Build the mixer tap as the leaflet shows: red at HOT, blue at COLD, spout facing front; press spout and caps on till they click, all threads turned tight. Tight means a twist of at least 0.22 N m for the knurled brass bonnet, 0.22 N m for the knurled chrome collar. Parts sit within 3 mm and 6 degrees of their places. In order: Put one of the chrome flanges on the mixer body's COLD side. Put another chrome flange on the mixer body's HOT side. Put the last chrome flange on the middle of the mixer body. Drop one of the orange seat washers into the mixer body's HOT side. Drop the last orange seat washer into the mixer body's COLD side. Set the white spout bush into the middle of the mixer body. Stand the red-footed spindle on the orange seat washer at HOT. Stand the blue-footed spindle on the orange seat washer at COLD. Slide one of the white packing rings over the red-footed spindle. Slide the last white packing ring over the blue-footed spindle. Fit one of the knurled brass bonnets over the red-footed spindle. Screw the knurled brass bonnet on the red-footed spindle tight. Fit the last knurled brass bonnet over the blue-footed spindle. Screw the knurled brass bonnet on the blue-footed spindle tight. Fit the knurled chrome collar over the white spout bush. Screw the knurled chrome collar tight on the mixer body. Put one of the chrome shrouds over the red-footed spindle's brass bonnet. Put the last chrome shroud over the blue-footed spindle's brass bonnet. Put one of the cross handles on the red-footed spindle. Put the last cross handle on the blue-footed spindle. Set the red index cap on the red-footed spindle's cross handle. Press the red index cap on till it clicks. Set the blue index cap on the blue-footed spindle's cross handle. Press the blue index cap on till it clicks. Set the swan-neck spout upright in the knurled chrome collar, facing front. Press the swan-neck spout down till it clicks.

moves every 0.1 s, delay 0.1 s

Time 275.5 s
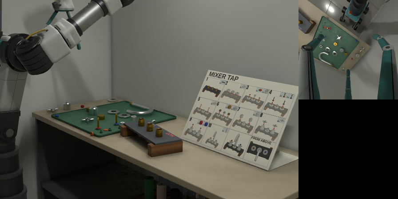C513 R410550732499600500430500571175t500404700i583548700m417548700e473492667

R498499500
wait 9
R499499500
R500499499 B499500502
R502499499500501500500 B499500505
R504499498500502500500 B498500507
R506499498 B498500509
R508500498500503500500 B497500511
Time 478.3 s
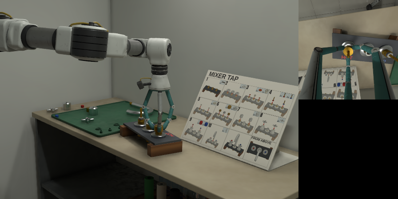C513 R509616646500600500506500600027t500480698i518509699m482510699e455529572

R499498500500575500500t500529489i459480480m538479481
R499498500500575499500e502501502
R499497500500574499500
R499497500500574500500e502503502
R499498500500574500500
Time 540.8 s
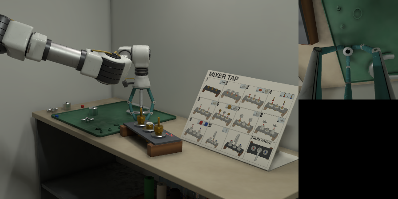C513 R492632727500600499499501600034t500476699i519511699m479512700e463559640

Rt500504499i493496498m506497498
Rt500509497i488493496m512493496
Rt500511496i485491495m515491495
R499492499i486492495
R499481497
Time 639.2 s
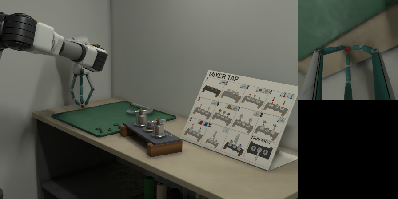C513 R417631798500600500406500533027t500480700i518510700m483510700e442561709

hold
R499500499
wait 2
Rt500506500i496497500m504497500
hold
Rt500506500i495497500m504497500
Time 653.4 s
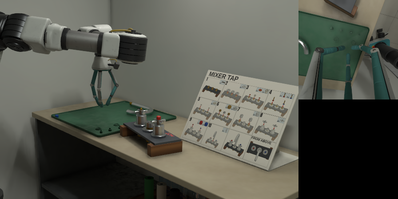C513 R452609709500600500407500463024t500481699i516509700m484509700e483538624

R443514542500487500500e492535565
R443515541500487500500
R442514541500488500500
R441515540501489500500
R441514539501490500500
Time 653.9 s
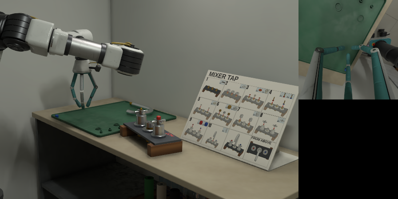C513 R426616729500600499417500445024t500481699i516509700m484509700e480554653

R440514538501491500500
R440514537501492500500
R443513533501494500500
R451511528
R464508519
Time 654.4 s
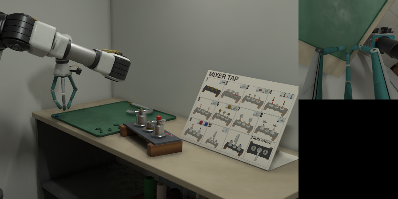C513 R402622745500600500424500435024t500481699i516509700m484509700e467565679

R479504510
R491501503500500500500
hold
hold
hold
hold
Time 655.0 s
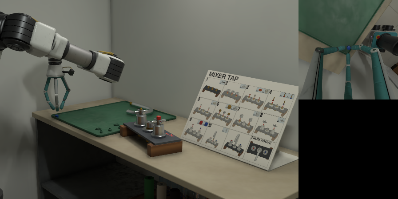C513 R395624749500600500424500435024t500481699i516509700m484509700e460567687

hold
hold
R499499499
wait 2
R500508500t500499500i501501500m498501500
R501516502500501500500
R501520501m499501500
R500516501
R499513500
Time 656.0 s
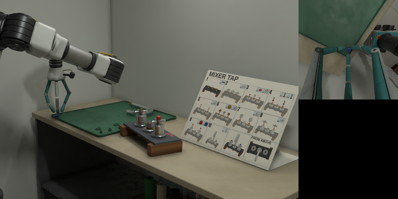C513 R396628749500600500424500435027t500480699i517510700m483510700e460569686

R498511500
hold
R499503500
hold
hold
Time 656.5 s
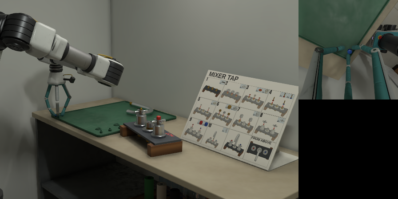C513 R396633749500600500424500435027t500480699i517510700m483510700e460571685

hold
Rt500502500i497498500m502498500
Rt500504500i496497500m504497500
Rt500504500
Ri497498499m503498499
Rt500505499i493496498m507496498
Ri493496498
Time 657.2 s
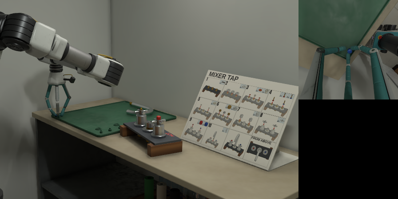C513 R396633749500600500424500435018t500484699i514508699m486508699e460571685

Rt500504499i493497498m507497498
R500499501t500497501i501502501m500502501
R501499502i501503501m500503501
R503498504t500497501m500503501
R503499504i500502500m500502500
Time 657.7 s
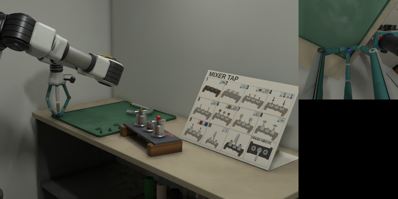C513 R396633749500600500424500435016t500486699i513507700m487507700e460571685

Ri499501500
hold
hold
R499499500i499499500
Ri498499500
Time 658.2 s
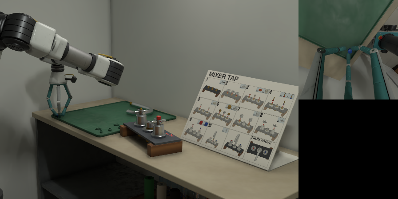C513 R397632751500600500424500435019t500485699i514509700m487509700e460570685

Rm501499500
Ri498498499
hold
hold
Rm502499499
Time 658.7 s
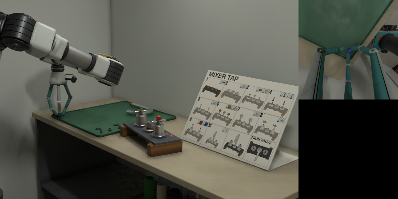C513 R397632751500600500424500435017t500485699i513507700m486508700e460570685

Rt500498500i500500499m500500499
Rt500496500i503502499m498501499
Rt500497500i503502500m498502500
hold
hold
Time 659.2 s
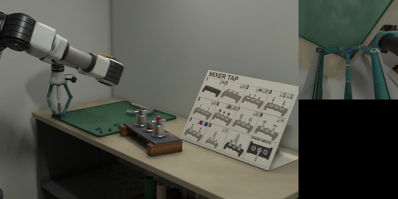C513 R397633751500600500424500435022t500482699i515509699m485509699e460570685

Rm499500500
hold
R497499498
R496500496
R495500496
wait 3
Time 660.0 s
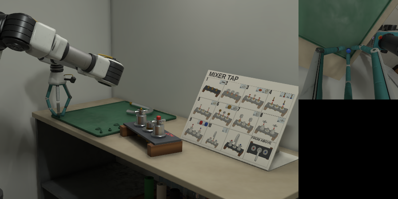C513 R396633750500600500424500435024t500482699i516509699m484509699e460571685

Rt500501500i499500500m501500500
Rt500505500i496498500m504498500
hold
Rt500505500i496498500m504498500
Rt500501500i501500500m500500501
Rt500504498i495497498m505497498
R499499499t500508497i490494496m510494496
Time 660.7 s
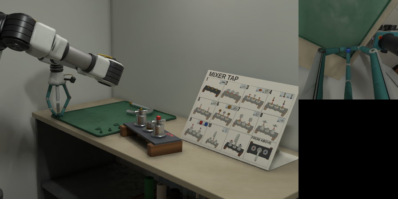C513 R396633750500600500424500435015t500487699i512507699m488507699e460571685

R501491498
R503479497
R514472490501501500500
R526472480500502500500
R540477470500505500500
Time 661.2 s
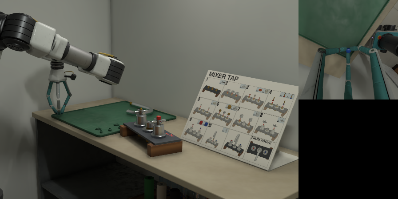C513 R398628749500600500424500435012t500488698i511506699m489506699e461568684

R548479464500508500500
R552482462500511500500
R553482461499512500500
R553483461499514499500
R553482461499515499500
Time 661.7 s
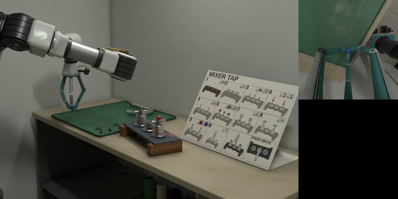C513 R417620735499600501417500445012t500488698i511506699m489506699e475561664

R553483461499516499500
R553482461500516500500
R553483461500517500500
R553482461500517500500
R553482461499517500500
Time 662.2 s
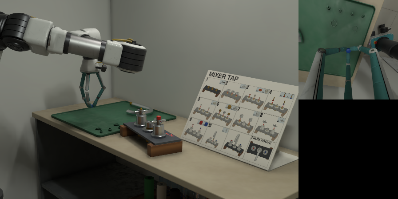C513 R440613719500600501406500465012t500488698i511506699m489506699e483548638

R553482461499517500500
R553482461499516499500
R553482461500516499500
R553482461500515499500
R553482461500514500500
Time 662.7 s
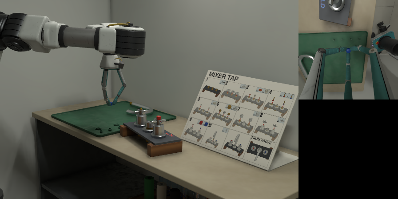C513 R463606703500600500401500488012t500488698i511506699m489506699e482531613

R553482461500512500500e483470457
R553482462500511500500
R547484465
R539487471500505499500
R525491481
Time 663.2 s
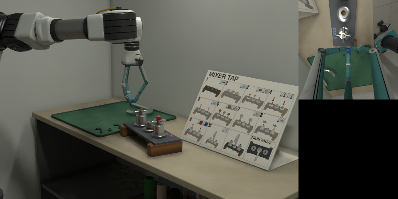C513 R485599687500600500400500506012t500488698i511506699m489506699e475518595

R512494490
hold
hold
hold
hold
hold
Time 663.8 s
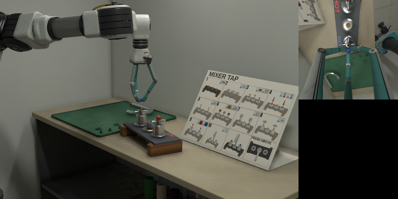C513 R492597682501600500400501508012t500488698i511506699m489506699e473515592

hold
R498499500
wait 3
R500505495
R502512491
R502514491
R501512494
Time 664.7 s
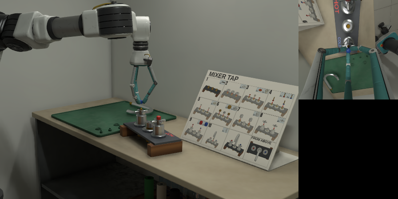C513 R492600680501600500400501507012t500488698i511506699m489506699e473515591

R500509498
R499508499500500500500
R499507499
R498505500t500506499m508494497
R498503500
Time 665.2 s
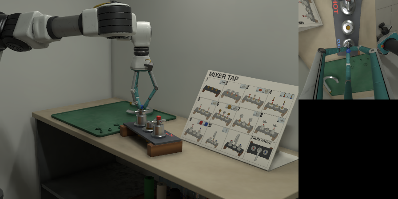C513 R493604680500600500400500507011t500488698i510506698m489506699e472514591

hold
hold
hold
Rt500503499i496498499m504497499
Rt500501500i500500501m500501500
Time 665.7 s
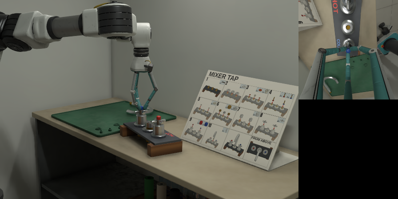C513 R493605680500600500400500507011t500488699i510506698m489506699e473514591

Rt500499500i501500500m499501500
Rt500498500i501500500m499501500
R499499499t500497500i502501500m499501500
Rt500497500i503501500m498501500
Rt500495500i504502500m496502500
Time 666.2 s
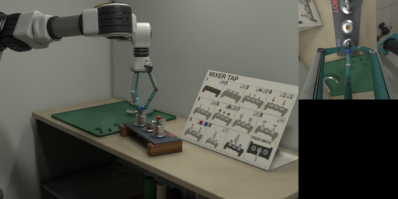C513 R493605679500600500400500507017t500485699i512507699m487507699e473514591

Rt500496500i504502500m497502500
Rt500497500
Rm499501500
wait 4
R498494500
R498486499
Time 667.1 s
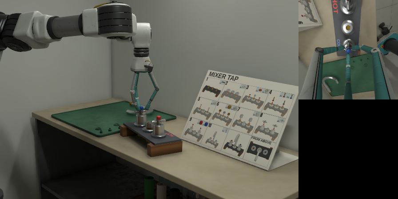C513 R493605679500600500400500507027t500480699i517510699m483510699e473514591

R498483499
hold
R499493499
R499497500
hold
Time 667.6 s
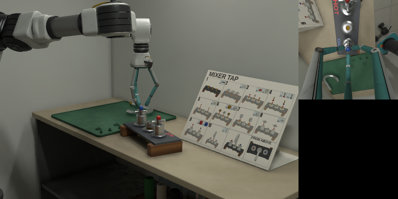C513 R493601679500600500400500507027t500480699i517510699m483510699e472514590

hold
Rt500503500i498499500m502499500
Rt500505500i496498500m504498500
Rt500505500
Rt500505500i496498500m504498500
Rt500505500i496498500m504498500
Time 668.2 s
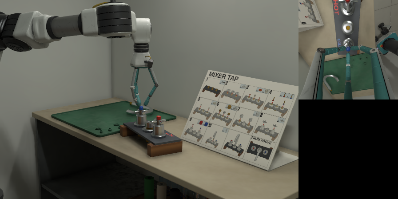C513 R493600679500600500400500507018t500485699i513508699m486508699e472514590

Rt500505500m504498500
Rt500505500i497498500m504498500
Rt500505500i497498500m504498500
Rt500505500i497498500m504498500
Rt500505500i496498500m504498500
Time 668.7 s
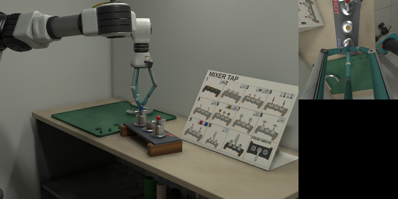C513 R493600679500600500400500507003t500494699i508505699m493505699e472514590

Rt500503500i496498500m504497500
R498501499i496497500m504497500
R498504499i499499499m502498499
R498508499t500507498i494496497m506496497
R499512499
R499516499t500509497i491495497m509494497
